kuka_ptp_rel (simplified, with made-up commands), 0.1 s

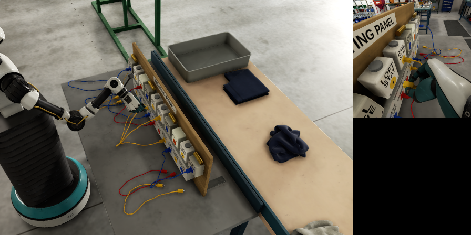R joints 34 23 89 -25 -95 107, 550 -512 197, 61 -22 -77, -34 -94 0, 3, tips 16 34 124, 16 59 125, 7 45 63, -10 43 56, -22 42 51. Torso joints 369. Base. Camera -224 -1583 1506, 48 50 -72, 75 -66 4

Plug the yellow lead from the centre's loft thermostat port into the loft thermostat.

GRIP(0.0)
